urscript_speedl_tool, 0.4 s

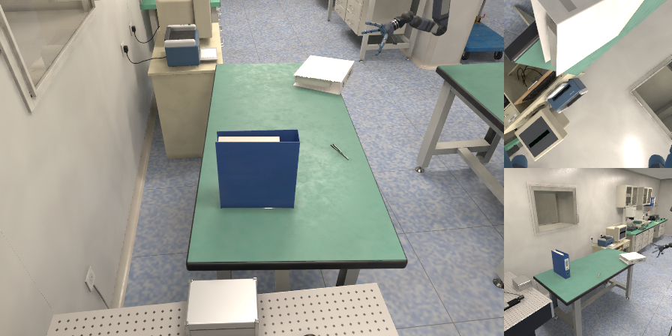R 708 850 2228, -85 47 -23, -46 -88 -12, 150, tips 0 -113 127, 114 0 129, 0 115 129, -114 0 129. Base. Camera 1049, 0 64 77, 100 0 0

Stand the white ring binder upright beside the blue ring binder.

speedl(in_tool([0.001, -0.018, 0.045, -0.07, 0.01, 0.19]), a=5)
rq_move(0)
set_thumb([0.000, 0.020, 0.019])
set_index([-0.022, 0.000, 0.014])
set_middle([0.000, -0.022, 0.013])
set_ring([0.022, 0.000, 0.013])
set_base([0.000, 0.000, 0.000])
